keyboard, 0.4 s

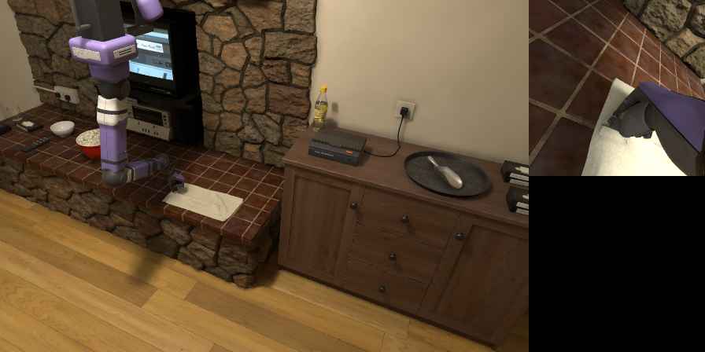R -461 1218 1629, -13 97 -18, 56 22 80, 0, tips 18 47 122, 16 63 122, 6 37 87, -8 31 78, -18 32 70. Base. Camera 1241, 2 56 83, 100 -3 0

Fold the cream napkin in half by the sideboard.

> d1 w3 z2 thumb 0 -15 0 index -1 2 1
